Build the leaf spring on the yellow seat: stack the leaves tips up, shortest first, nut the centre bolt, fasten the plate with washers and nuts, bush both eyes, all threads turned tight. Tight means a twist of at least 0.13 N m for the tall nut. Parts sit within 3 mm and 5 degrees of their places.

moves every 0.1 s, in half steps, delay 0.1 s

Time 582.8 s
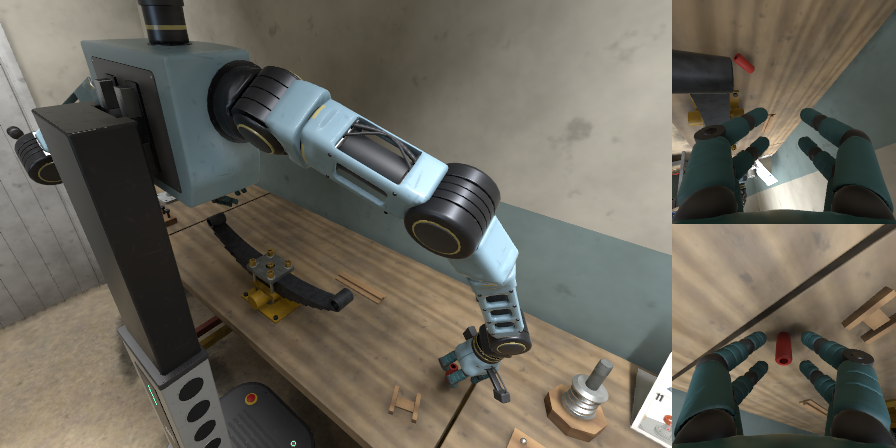C531 R574667371493596529403500476036t519474631i519526631m481526631r481474631e538550345 L424625496561579506533468589033t519524631i519475631m481475631r481525631e341570434

L533528503475472536500
L532530500478472539500
L530530498480474540500
L529532495482474540500
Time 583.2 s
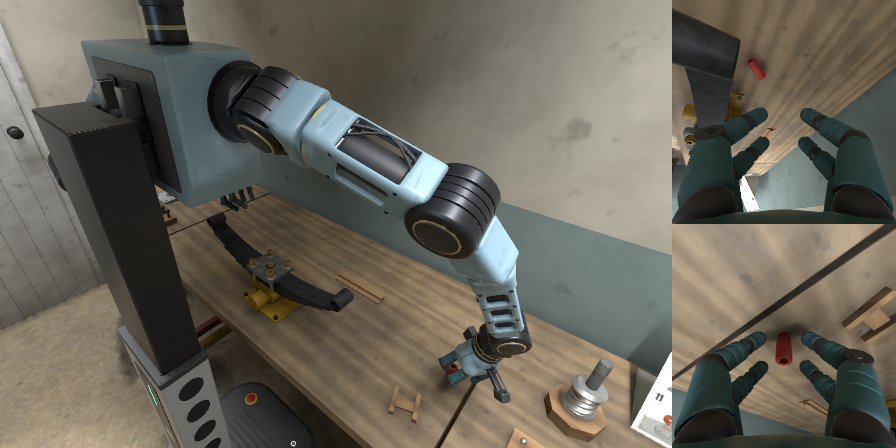C531 R574667371493596529403500476036t519474631i519526631m481526631r481474631e538550345 L428629496546589502524485596033t519524631i519475631m481475631r481525631e348580442

L529534495482474540500e563546562
L528536493484474541500e556536577
L526538492486476542500e550526589
L522540491487476544500e549518595
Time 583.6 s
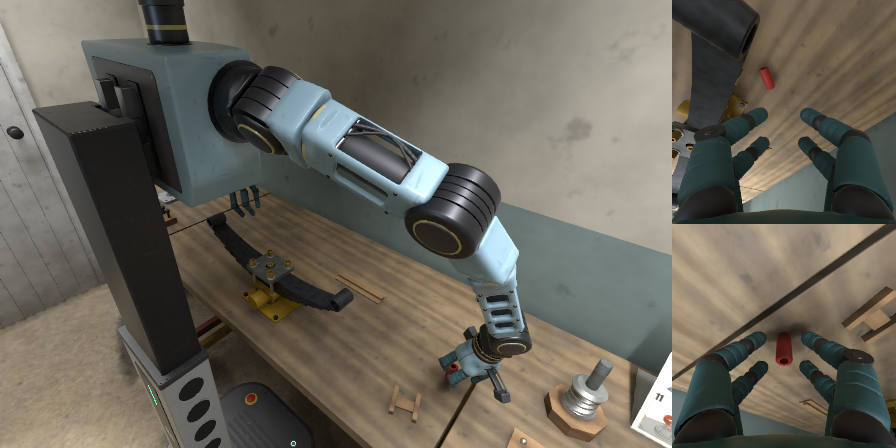C531 R574667371493596529403499476036t519474631i519526631m481526631r481474631e538550345 L434635495522597497510500599033t519524631i519475631m481475631r481525631e357588452

L520540490489476545500e556514594
L518542489491478545500e563510587
L519542488493480546500e570508579
L517544487494482547500e576504573
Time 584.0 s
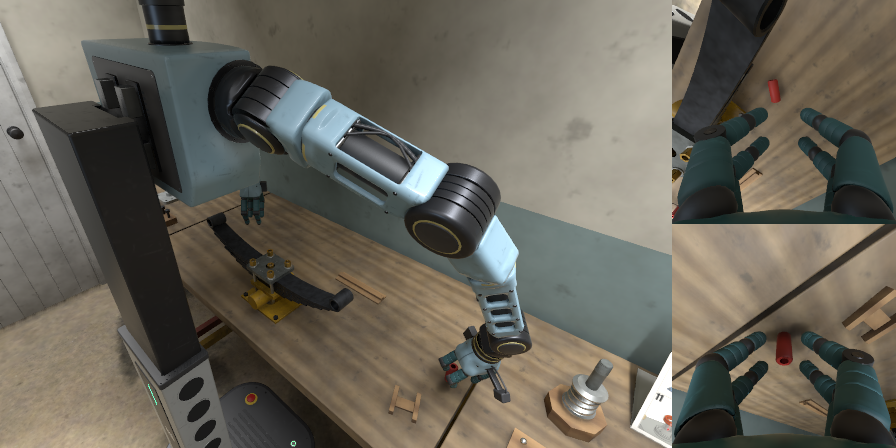C531 R574667371493596529403499476036t519474631i519526631m481526631r481474631e538550345 L437641493501600493498507600033t519524631i519475631m481475631r481525631e366591466

L517546487496482547500e581502564
L515548486498484548500e586498557
L513550486498486548500e592496551
L513552486500488549500e597492544
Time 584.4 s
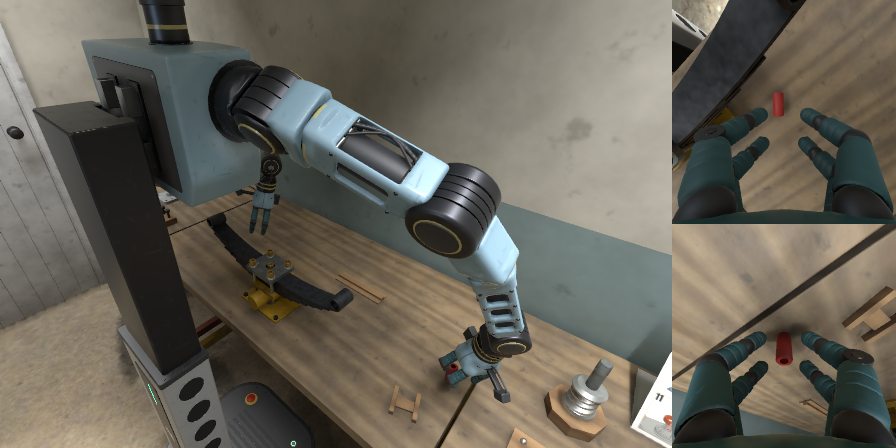C531 R574667371493596529403499476036t519474631i519526631m481526631r481474631e538550345 L439649491476596489486507599033t519524631i519475631m481475631r481525631e379592477

L512554485501490547500e602488535
L510562484503492541500e602486525
L508570484501494534500e598484515
L505570487501498522500e580486509
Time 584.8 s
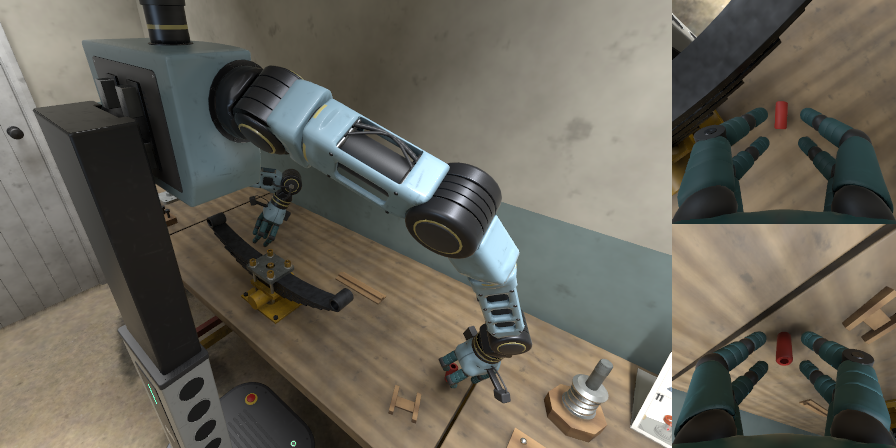C531 R574667371493596529403499476036t519474631i519526631m481526631r481474631e538550345 L441658488451586487479503598033t519524631i519475631m481475631r481525631e395590483

L501564492e560488504
L499542497501500503500e533492503
hold
hold
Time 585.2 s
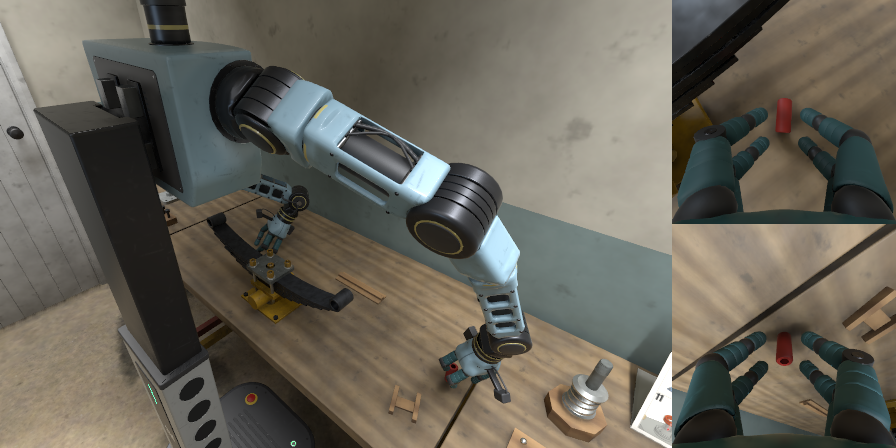C531 R574667371492596529403499476036t519474631i519526631m481526631r481474631e538550345 L442669487443581487477500597033t519524631i519475631m481475631r481525631e406588484

L498502499
L498500499501500498500
hold
hold
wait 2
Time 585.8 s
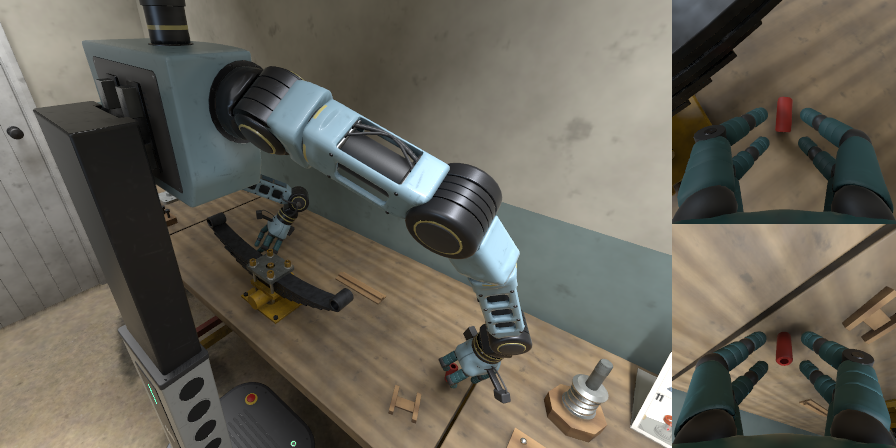C531 R574667371492596529403499476036t519474631i519526631m481526631r481474631e538550345 L442669487443581487477500597033t519524631i519475631m481475631r481525631e406588485

hold
L496500499
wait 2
L489510496499504504500
L483520494499506508500e519494500
L477528494499508510500e525492500
L476528496499508508500e523492500
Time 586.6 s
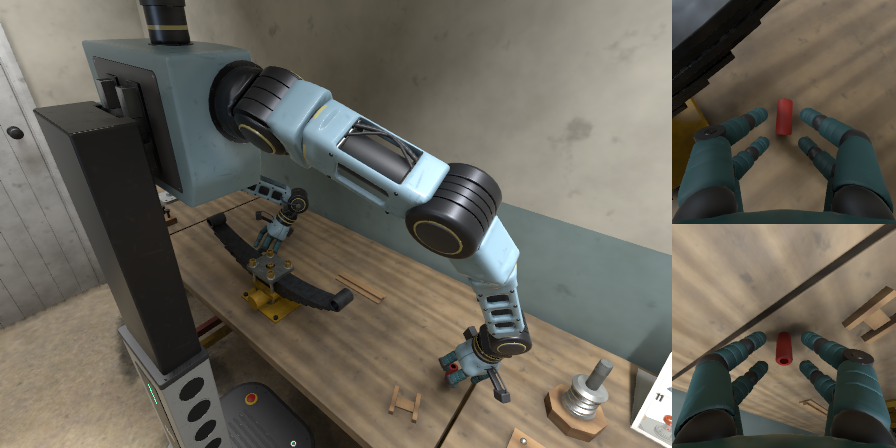C531 R574667371492596529403499476036t519474631i519526631m481526631r481474631e538550345 L441670486443581487478500598033t519524631i519475631m481475631r481525631e407588484

L476526496498506506500e515496499
L478524497t500496500i500504500m500504500r500494499e507498498
L484516497500500500500r500494499e504500499
L488510498500498500500t500496500r500495500
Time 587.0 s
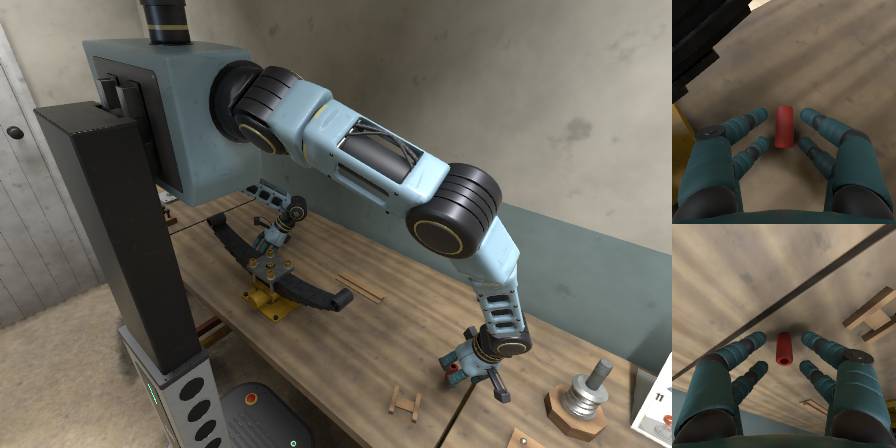C531 R574667371492596529403499476036t519474631i519526631m481526631r481474631e538550345 L438675485438578489482500598033t519524631i519475631m481475631r481525631e410587484

Lt500496500i500504500m500504500r500496500
L496500499500500500500t500496500i500504500m500504500r500496500
Lt500496500i500504500m500504500r500497500
Lt500499499r500497499
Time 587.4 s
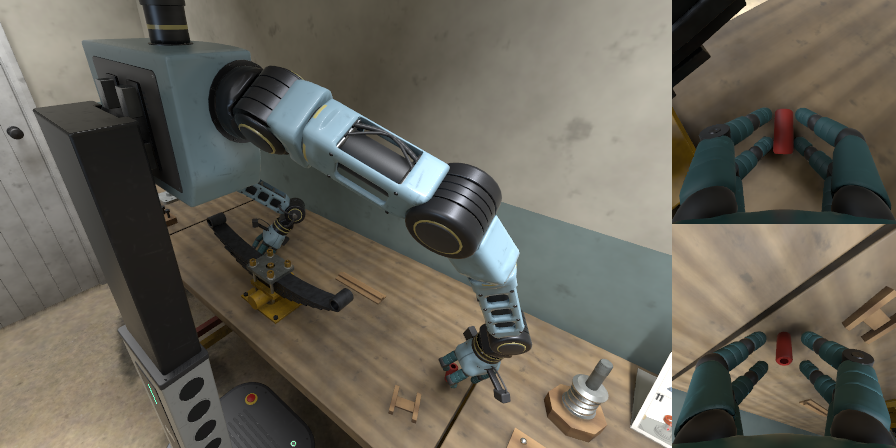C531 R574667371492596529403499476036t519474631i519526631m481526631r481474631e538550345 L436676485438578488482500598023t519519631i519480631m481480631r481519631e410587484

Lt500492497i500513495m500514495r500486495
Lt500486494i500522490m500524489r500475489
Lt500485493i500523488m500526487r500473487
L499498502t500491496i500514493m500524489r500476488
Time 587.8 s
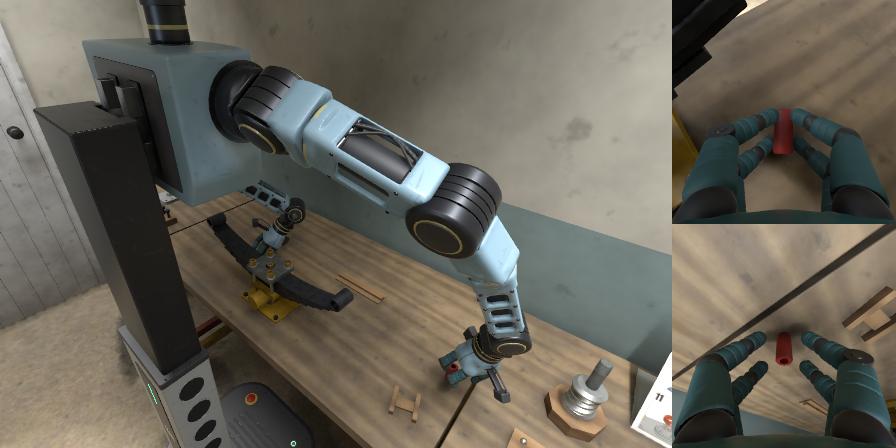C531 R574667371492596529403499476036t519474631i519526631m481526631r481474631e538550345 L436676485438578489482500598010t519514629i519487629m481482631r481517631e410587484

L500492506501502496500t500508505i500488506m500501501r500500501
L501486509501506492500t500509505i500487506
L500486513502510482500m500502501r500500501
L498488512503516473500t500504501m500504500
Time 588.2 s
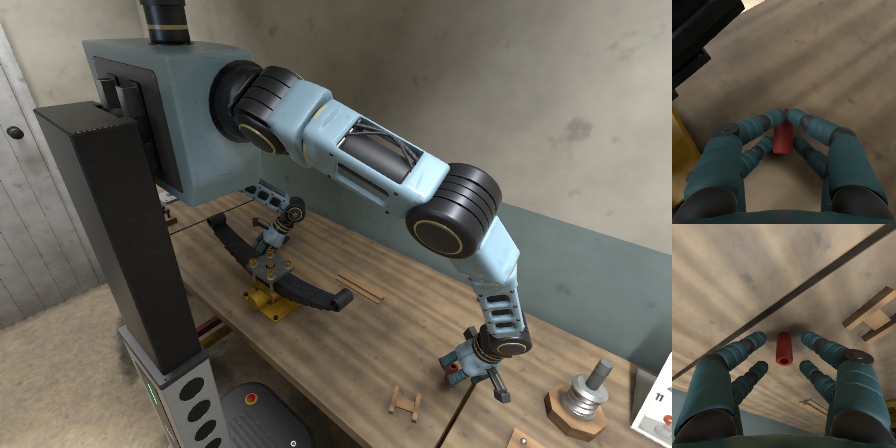C531 R574667371492596529403499476036t519474631i519526631m481526631r481474631e538550345 L437675486439579490483500599006t519512630i519490629m481481631r481517631e408587485

L497490514504520465500t500501500i500498501
L497490514503522461500m500504499r500497499
L497490516502524458500m500504499
L497490516500524458500r500496499
